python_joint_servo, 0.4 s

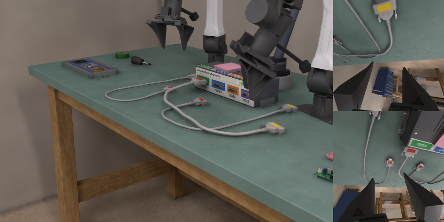R joints 31 2 97 64 88 -4, 322 -137 946, 23 19 -95, -58 81 2, 75. L joints -18 -9 113 54 67 -36, 347 349 925, 45 -27 -85, 40 91 -8, 75. Camera 1007 1278 1261, -40 -86 -33, -91 42 -1
right.servo_j([0.546, 0.026, 1.693, 1.122, 1.533, -0.065])
right.gripper.move(0.075)
left.servo_j([-0.320, -0.153, 1.979, 0.935, 1.164, -0.631])
left.gripper.move(0.075)

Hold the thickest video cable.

right.servo_j([0.518, 0.022, 1.675, 1.144, 1.514, -0.132])
left.servo_j([-0.325, -0.161, 1.962, 0.963, 1.162, -0.641])
